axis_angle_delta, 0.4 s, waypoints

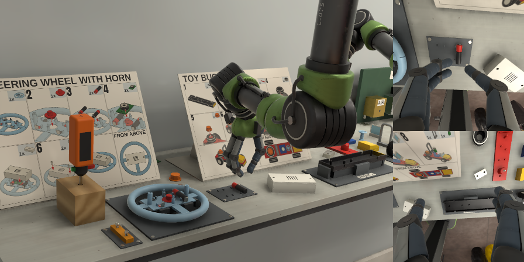R 618 -140 193, 14 5 -99, 30 -95 0, 126, tips 0 -75 146, 12 74 147, -12 74 147. L 449 184 63, 0 0 -100, 26 -96 0, 23, tips 0 20 146, 12 -20 147, -12 -20 147. Base. Camera -691 721 524, 90 -32 -28, -31 -95 7

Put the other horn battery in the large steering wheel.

right position: 0.0 0.0 0.0; rotation: 0.80 -0.59 0.02 0.1
left position: -0.2 0.0 -5.3; rotation: -0.01 0.11 -0.99 0.5; gripper: 2.3; thumb: 0.0 0.0 0.0; index: 0.0 -0.1 0.0; middle: 0.0 0.0 0.0
base: 0.0 0.0 0.0
